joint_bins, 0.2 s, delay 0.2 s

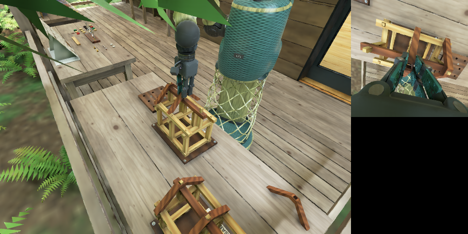R joints 144 12 29 96 -30 -58 60, 761 -79 281, 1 0 -100, -41 -91 -1, 18. Torso joints 592. Base. Camera 1336 211 743, -62 -37 -69, -50 86 0

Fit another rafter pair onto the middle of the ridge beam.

126 129 129 129 125 130 130 22 128 128 128 128
